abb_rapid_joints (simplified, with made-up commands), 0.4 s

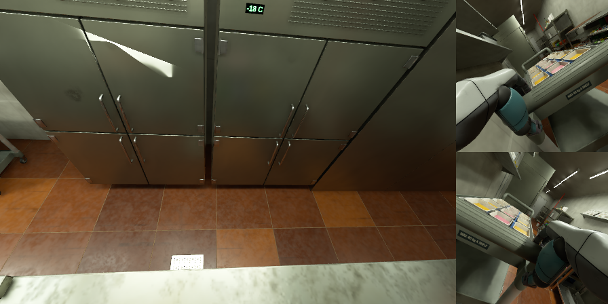R joints 33 14 -29 101 -3 -59 28, 779 -46 55, 41 5 -91, 90 11 42, 65, tips 21 15 153, 30 101 154, 6 101 154. L joints 19 24 -10 113 0 -61 29, 714 286 59, 41 7 -91, -90 -13 -41, 66, tips 21 -15 154, 30 -101 155, 6 -101 155. Torso joints 558. Base. Camera 4014 -572 1108, -2 66 -75, 99 13 9
T_ROB_R: MoveAbsJ [33.2,13.5,-28.6,101.0,-2.6,-58.9,28.0], v10, fine, tool0;
T_ROB_R: g_MoveTo 65.4;
T_ROB_R: Set_thumb [21.3,14.9,153.4];
T_ROB_R: Set_index [30.1,100.5,154.2];
T_ROB_R: Set_middle [5.9,100.9,154.4];
T_ROB_L: MoveAbsJ [19.5,24.4,-10.3,113.0,0.1,-61.3,28.8], v10, fine, tool0;
T_ROB_L: g_MoveTo 66.0;
T_ROB_L: Set_thumb [21.2,-14.6,153.6];
T_ROB_L: Set_index [30.0,-100.8,154.9];
T_ROB_L: Set_middle [5.7,-101.2,154.8];
Set_torso [558.2];
Set_base [0.0,0.0,0.0];

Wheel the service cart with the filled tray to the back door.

T_ROB_R: MoveAbsJ [33.0,13.3,-28.6,99.6,-2.8,-57.3,28.1], v30, fine, tool0;
T_ROB_R: g_MoveTo 65.3;
T_ROB_R: Set_thumb [21.4,14.7,153.4];
T_ROB_R: Set_index [30.1,99.8,154.2];
T_ROB_R: Set_middle [5.9,100.2,154.4];
T_ROB_L: MoveAbsJ [19.2,24.1,-10.4,111.8,-0.4,-59.8,29.0], v30, fine, tool0;
T_ROB_L: Set_thumb [21.2,-15.1,153.5];
T_ROB_L: Set_index [30.0,-100.2,154.9];
T_ROB_L: Set_middle [5.8,-100.6,154.8];
Set_base [0.0,0.2,0.0];
